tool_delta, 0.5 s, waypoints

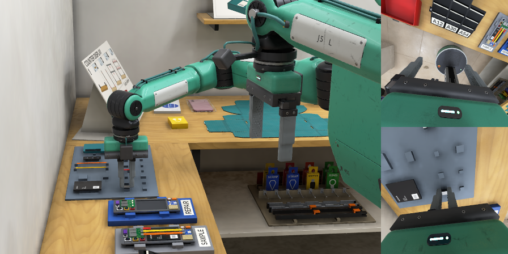R -158 621 1546, 1 100 -1, 99 -1 11, 15. L 133 317 974, 0 100 0, -28 0 96, 110. Camera 649, 0 29 96, 100 -1 0

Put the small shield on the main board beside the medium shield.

R443496463500500500496 L500500500500500500500
